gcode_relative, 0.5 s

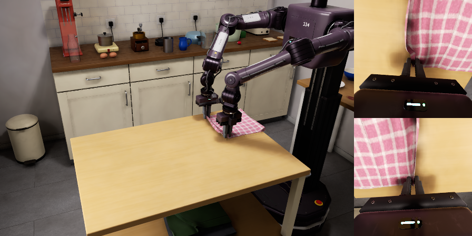R 558 -124 834, 0 3 -100, 100 0 0, 10. L 556 87 834, 0 -4 -100, -100 0 0, 11. Base. Camera 1258 1172 1597, -33 -82 -47, -93 38 0

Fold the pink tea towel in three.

T1 G91 G1 X-4.7 Y-0.4 Z0.0 A-0.1 B-0.1 C0.0 S0.0
T2 G91 G1 X-5.0 Y-0.3 Z0.0 A0.2 B0.0 C-0.1 S0.0
